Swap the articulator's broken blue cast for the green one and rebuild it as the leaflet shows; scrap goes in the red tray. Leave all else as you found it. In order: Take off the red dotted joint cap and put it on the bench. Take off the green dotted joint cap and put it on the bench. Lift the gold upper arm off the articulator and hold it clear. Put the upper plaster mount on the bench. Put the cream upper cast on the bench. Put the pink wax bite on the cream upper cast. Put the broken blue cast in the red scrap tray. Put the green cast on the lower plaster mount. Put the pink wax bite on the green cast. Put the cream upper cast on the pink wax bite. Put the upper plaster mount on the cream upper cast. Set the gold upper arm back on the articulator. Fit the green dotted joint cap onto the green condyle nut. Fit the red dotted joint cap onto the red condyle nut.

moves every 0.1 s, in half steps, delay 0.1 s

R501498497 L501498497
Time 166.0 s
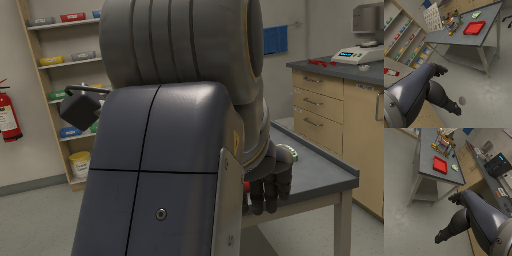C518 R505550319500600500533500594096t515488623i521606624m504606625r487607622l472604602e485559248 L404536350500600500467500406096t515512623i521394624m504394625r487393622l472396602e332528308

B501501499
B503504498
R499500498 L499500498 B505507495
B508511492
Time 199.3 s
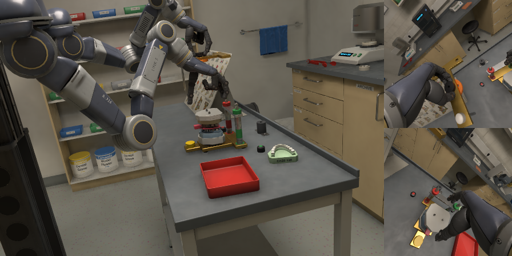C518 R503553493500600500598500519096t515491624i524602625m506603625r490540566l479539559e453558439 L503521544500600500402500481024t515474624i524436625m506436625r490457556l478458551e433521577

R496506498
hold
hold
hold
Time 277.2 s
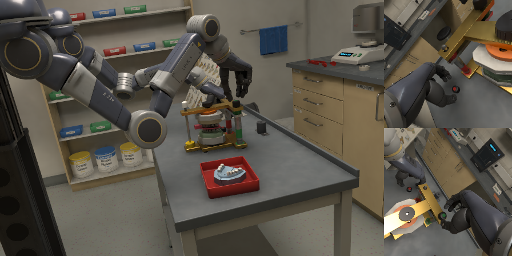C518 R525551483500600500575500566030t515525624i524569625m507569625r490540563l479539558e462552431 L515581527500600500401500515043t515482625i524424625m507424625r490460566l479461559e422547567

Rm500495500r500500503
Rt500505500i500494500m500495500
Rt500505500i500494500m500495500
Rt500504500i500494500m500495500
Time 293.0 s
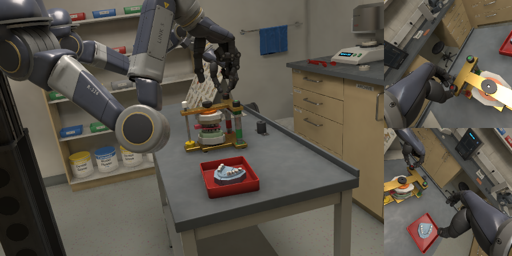C518 R511526441500600500586500552070t515504624i524589625m506590625r490540566l479539560e469542394 L520551510500600500406500533010t515467624i524441626m506443626r490460566l478461560e440530566

Lt500496500i500506500m500506500
Lt500495500i499506500
Lt500495500
L498504501t500495500
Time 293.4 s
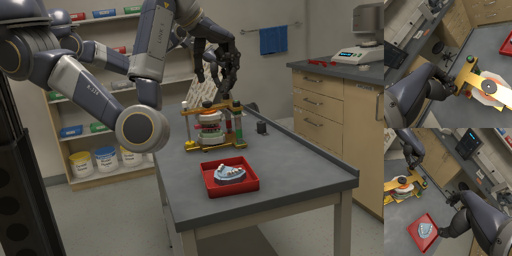C518 R511526440500600500586500552070t515504624i524589625m506590625r490540566l479539560e469542394 L520551510500600500406500533000t515462624i524448626m506449626r490460566l478461560e440530566

L498510501t500497499i500503499m500502499
L496514500t501489496i499506498m499506497r500500498l501500499
L496514500t501487495i498506497m499506497r500500497l501500497
L496520500t500492497i499504498m500503498r500500497l501499497
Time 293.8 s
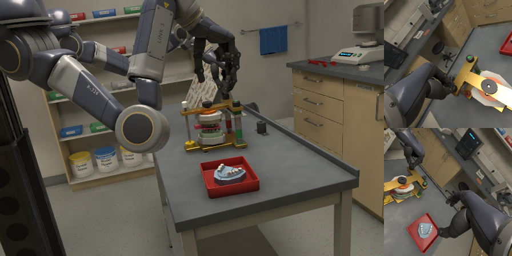C518 R511526440500600500586500552070t515504624i524589625m506590625r490540566l479539560e469542394 L520552510501600500406501533000t515459624i524450626m506451624r490460565l479461559e440531566

L497526502t502482493i497509496m500507496r500500497
L498530504t504471485i496515493m499512493r500500497l501500498
L498532504t504468483i495516492m498514492r500500497l500500498
L499534506i496517492r500500497l500500498
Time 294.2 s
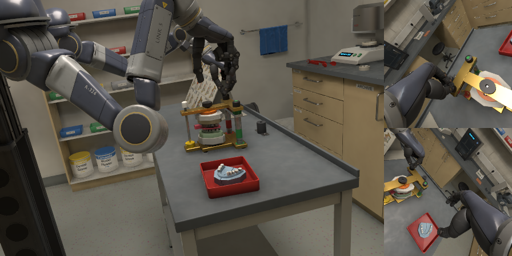C518 R510526440500600500586500552070t515504624i524589625m506590625r490540566l479539560e469542394 L520552510502600499406502533000t515457623i522450625m506452624r490460561l479460556e439532565

L500532507500500504500r500499497l500500498
L500522504i495515492l500499498
L500510504r500499498l500499498
L500500504r500499498l500499498
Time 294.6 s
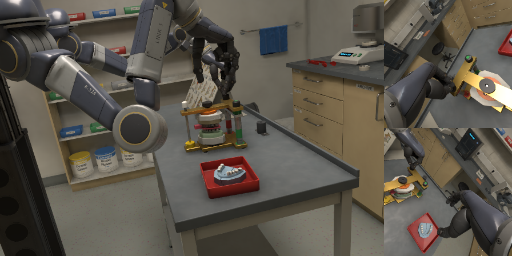C518 R510526440500600500586500552070t515504624i524589625m506590625r490540566l479539560e469542394 L520553510501600499406502533000t516455623i525452625m506453623r490459558l479460553e439532565

L499490503i494514493
L499488503r499499499l500499499
Lr499499499
L494496499m499511493r500499499
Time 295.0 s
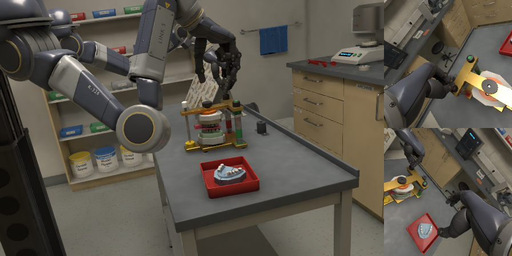C518 R511526441500600500586500552070t515504624i524589625m506590625r490540566l479539560e469542394 L520551511500600499406500533000t516453622i525451625m506455623r490458556l478458551e440531565

Lr500499499
Lt503474485m499510493r500499500
Lt502485492i496507496m500502497r500501502l500501501
Lt500507500i498492500m501486502r500502506l501501502
Lt499523503i499481501m501478503r500502508l501502507
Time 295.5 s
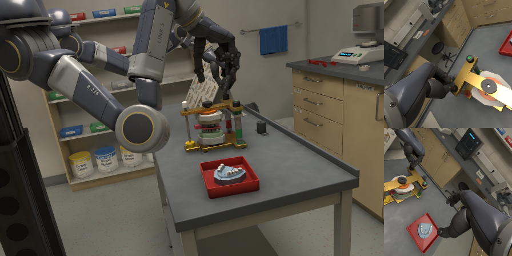C518 R511526440500600500586500552070t515504624i524589625m506590625r490540566l479539560e469542394 L520551510500600499406500533000t516452622i526451625m505455622r490458556l478458551e440531565

Lt499525503i499482501m501477503r500501507
Li499487500
Lr500500502l500500502
hold
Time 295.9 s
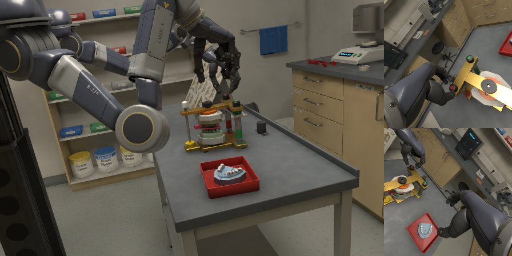C518 R511526440500600500586500552070t515504624i524589625m506590625r490540566l479539560e469542394 L520551510500600499406501533029t515475624i524431626m507431625r490460565l479460558e440531565

Li500499500r500500501
hold
hold
L497508499
L497516499l500501501e497502502
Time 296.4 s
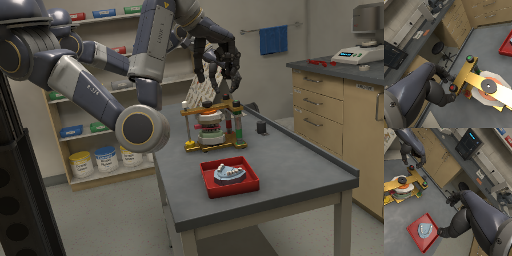C518 R511526440500600500586500552070t515504624i524589625m506590625r490540566l479539560e469542394 L520551510500600499406501533034t515478624i523429625m507429625r490460566l479460559e440531565

L498520501
L498518501
L497512499
hold
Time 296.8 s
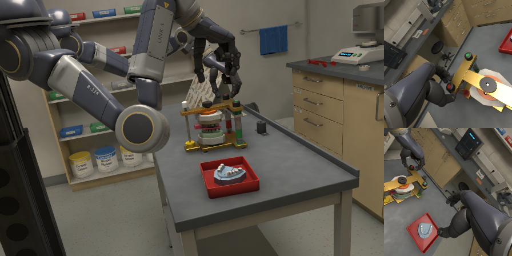C518 R511526441500600500586500552070t515504624i524589625m506590625r490540566l479539560e469542394 L520556510500600499406500533034t515478624i523429625m507429625r490460566l478461560e439533566

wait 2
Lt500495500i500505500m500505500
hold
Lt500495500i500505500m500505500
Lt500496500i500505500m500505500
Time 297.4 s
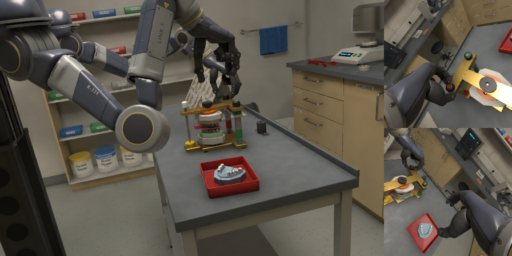C518 R511526440500600500586500552070t515504624i524589625m506590625r490540566l479539560e469542394 L520556510500600499406501533026t515474624i523433625m507433625r490460566l478461560e438533566

Lt499496500i500505500m500505500
Lt499496500i500505500m500505500
Lt500498499i500501499m500502499
Lt501491497i499504498m499504497r500500498l501499498
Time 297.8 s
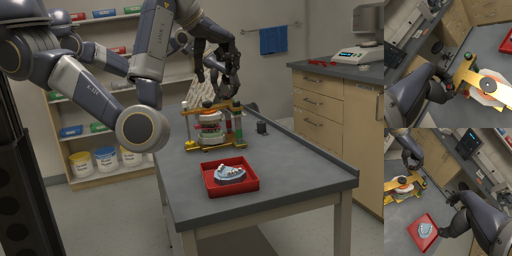C518 R511526440500600500586500552070t515504624i524589625m506590625r490540566l479539560e469542394 L520556510500600499406501533019t515471624i524437625m507437626r490460566l478461560e439533566

Lt502484494i499507497m499507496r500500497
Lt502482494i499508497m499509496r500500497l501499497
Li499508498m500508497r500500497
L498496501r500500497l500500498
L498494501r500500497l500500498
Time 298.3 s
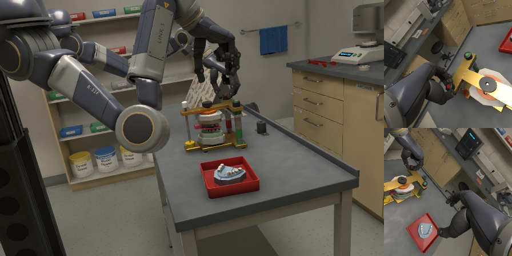C518 R511526441500600500586500552070t515504624i524589625m506590625r490540566l479539560e469542394 L520556510500600499406500533016t515469624i524438625m506437625r490460562l479460557e438533566

L497492499t501484495r500500497l500500498
hold
Li498509497r500499497l500499498
hold
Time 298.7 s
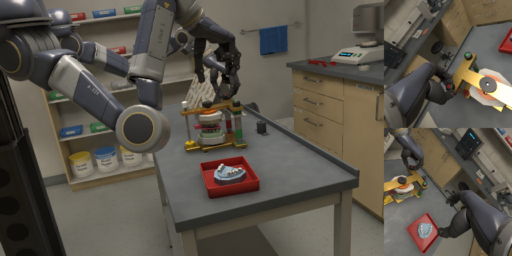C518 R511526441500600500586500552070t515504624i524589625m506590625r490540566l479539560e469542394 L520556510500600499406500533016t515469624i524438625m507437625r490460559l479460554e439533566

hold
L498496501t501492498i500504499m500504499
Lt501500500i501500500m500501500r500501501l500501501
L497498499t500501500i500498500m500498500
L497498499t500502500i500497500m500497500
L496488500t500503500i500496500m500496500
L495476503t500508500i500492500m500492500r500500502l500500502
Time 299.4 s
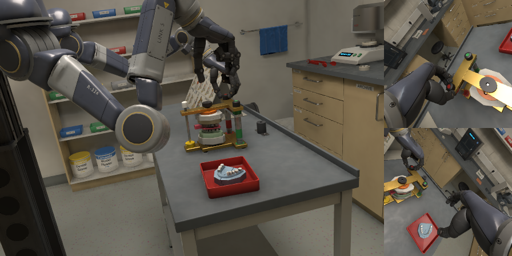C518 R511526440500600500586500552070t515504624i524589625m506590625r490540566l479539560e469542394 L520556510501600499406501533021t516471624i524436625m507435625r490460559l478460554e439533566

L488462510t500516500i500484500m500485500r500500503l501501502
L478450521500498500500t499522500i500479500m500479500r500500503l501501503
L460448542500492500500t499516500l501501503
L443450560501490502500t500509500r500500502l500500502e465486539
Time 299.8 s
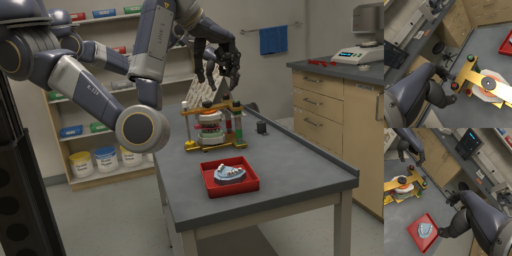C518 R511526440500600500586500552070t515504624i524589625m506590625r490540566l479539560e469542394 L518548513501600499405501533052t515487624i524419626m507419626r490460561l479461556e439530568

L437452568501490502500r500500502l500500502e457486544
L435454570500488500500r500500502
L436456567500488500500r500500502
L437456566501490502500l500500501
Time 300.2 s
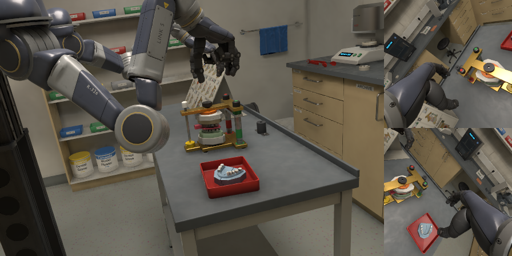C518 R510526441500600500586500552070t515504624i524589625m506590625r490540566l479539560e469542394 L505537527501600500403501524070t515496624i524411625m507411626r490460564l479461559e429528577

L443458563501492502500r500500502
L449462554501492502500e462486526
L464474537501494502500e474486519
L478484521
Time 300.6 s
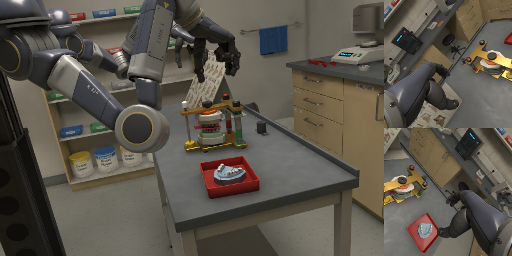C518 R511526441500600500586500552070t515504624i524589625m506590625r490540566l479539560e469542394 L493528541501600500402501517070t515496624i524411625m507411626r491460566l479461559e420526583

L489492509498498501500
hold
hold
hold
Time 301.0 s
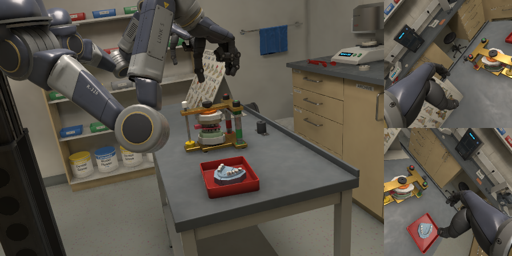C518 R511526441500600500586500552070t515504624i524589625m506590625r490540566l479539560e469542394 L490526544500600499401500516070t515496624i524411625m507411626r491460566l479461560e417525584

L497498499
hold
hold
hold
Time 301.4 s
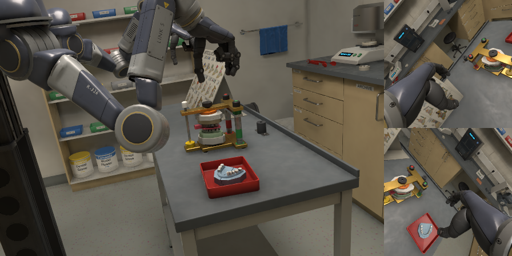C518 R511526441500600500586500552070t515504624i524589625m506590625r490540566l479539560e469542394 L490526544500600499401500516070t515496624i524411625m507411626r491460566l479461560e417525584

hold
hold
hold
hold
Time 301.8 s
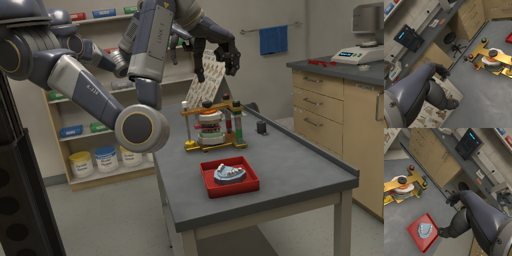C518 R511526441500600500586500552070t515504624i524589625m506590625r490540566l479539560e469542394 L490526544500600499401500516070t515496624i524411625m507411626r491460566l479461560e417525584

done
